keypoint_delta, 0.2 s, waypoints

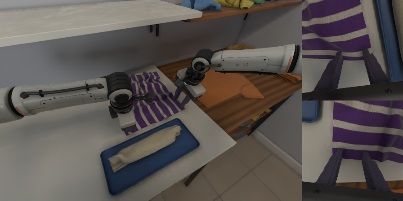R 138 455 448, -12 97 23, -46 -26 85, 43. L -102 454 314, -9 97 24, 34 26 -91, 44. Base. Head -10 45. Camera 1266, 0 71 71, 100 0 0

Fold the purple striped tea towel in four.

R497497504508500487504504497 L499499505505500486499504494 B500500500 E500500
